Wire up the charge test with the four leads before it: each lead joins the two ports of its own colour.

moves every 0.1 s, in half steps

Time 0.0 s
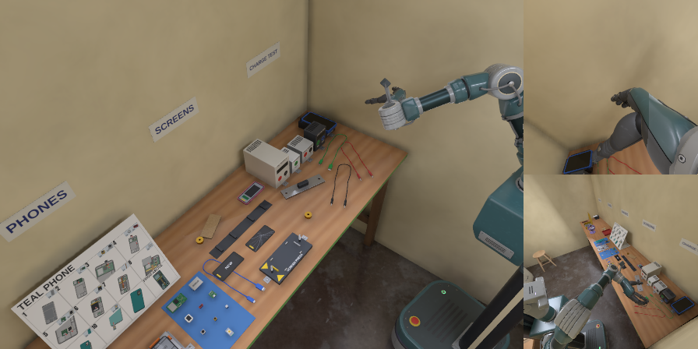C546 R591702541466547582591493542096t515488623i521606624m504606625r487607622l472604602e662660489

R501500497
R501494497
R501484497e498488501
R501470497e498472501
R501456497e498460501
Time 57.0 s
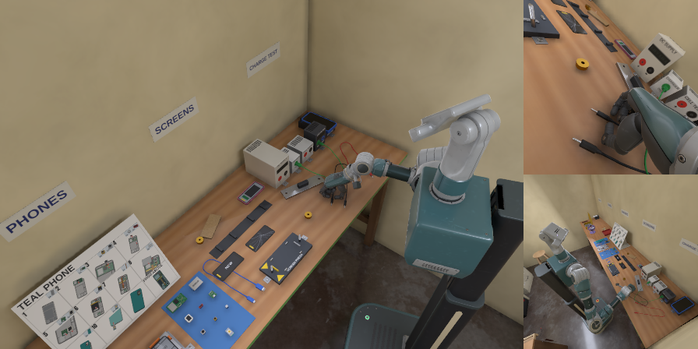C546 R547803504497599490403500523005t518533606i518562608m506543574r490540566l478539559e648758472

Ri500495500
Rt500501501
Rt500501501i501495501
Rt500502501i501496501
Rt500503500i501495500
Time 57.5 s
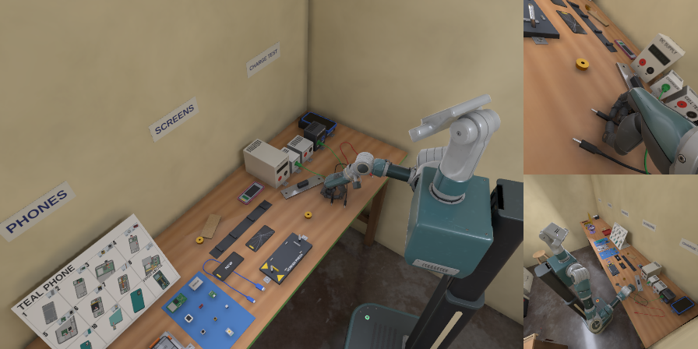C546 R547803504497599490403499523000t518535606i519556608m506543574r490540566l478539559e648758472

Rt500503500i500495500
Rt500503500
Rt500500499i500499500m500501500
Rt501504497i501496497m500500498r500500498l501500498
Rt501508496i501493495m501500497r500500497
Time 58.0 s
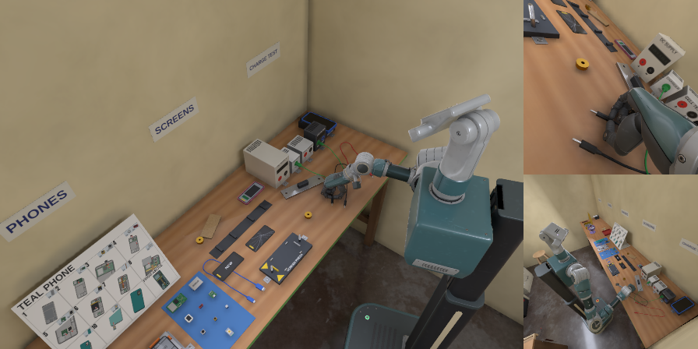C546 R547803504497599490403499523000t518536605i519553606m506543573r490540565l479539559e648758472

Ri501492496m500500497l501500497
Rt501509496m500500497r500500497
Rm500500497r500500497l501500497
Ri502492496m500500497r500500497
Rm500500497r500500497l500500498
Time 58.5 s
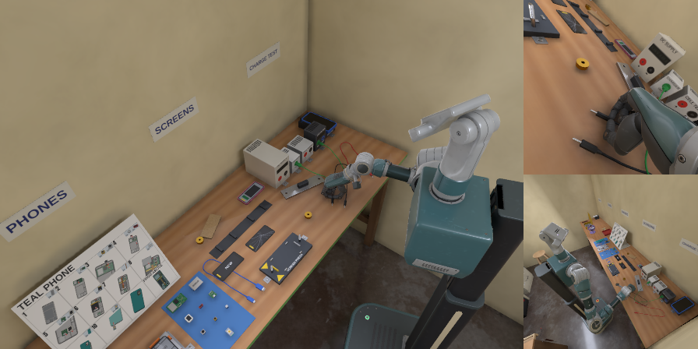C546 R547803503497599490403500523000t518537605i519552606m506543569r491540561l480539555e648758472

Rm500500497r500500497l500500498
hold
Rm500500497r499501498l500501498
hold
hold
Rm500501498r500501499l500501499
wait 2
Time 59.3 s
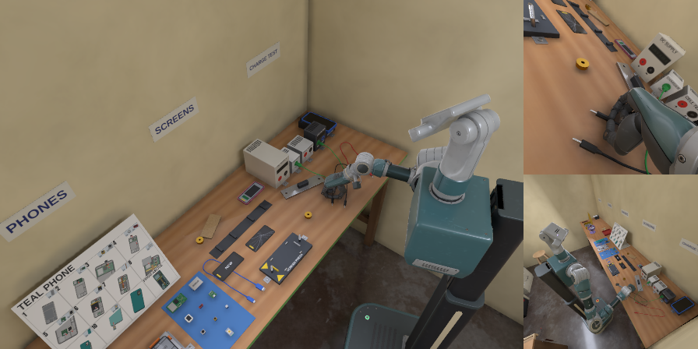C546 R547803504497599490403500523000t518537605i519552606m506544563r490541557l478541551e648758472

Rm500501500r500502499l500501499
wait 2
R502494496
R502482496
R498462499500506500500
R496448498500514500500t501508497i501493497
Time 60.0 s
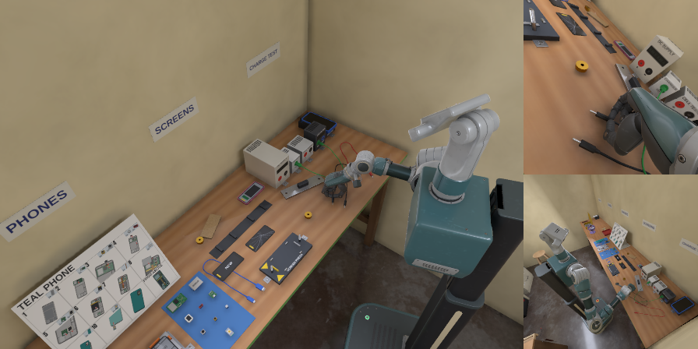C546 R547800503497599490403500525000t518537605i519552607m506545563r490543556l478542550e648757473

R496452498500528500500t501505498i501496498
R496466498500544500500t501504499i501496499
R495476497501554498500l500500501
R493478497501556498500i500496498m500500501r500500501
R490480498501556498500m500499502r500499502l501499502e449544445
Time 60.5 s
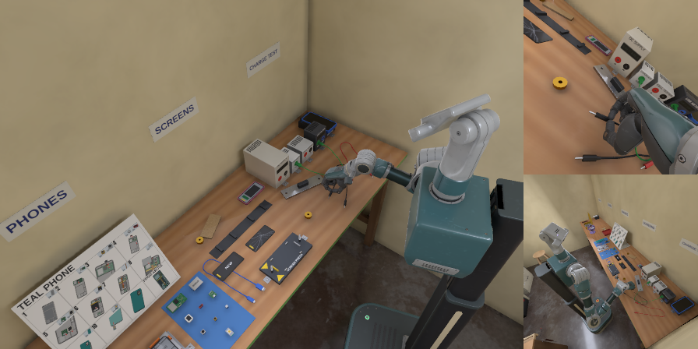C546 R546791503494600492419500559000t518537606i519552608m506545563r490543556l478542551e643764464

R488484497501556498500m500499503l501499502
R486486498501556498500i501496498r500499502l501499502
R486486498502556496500m500500502
R483488499502556496500m500500502r500500502l500500502e431524474
R480492500501554498500m500500502e440514500
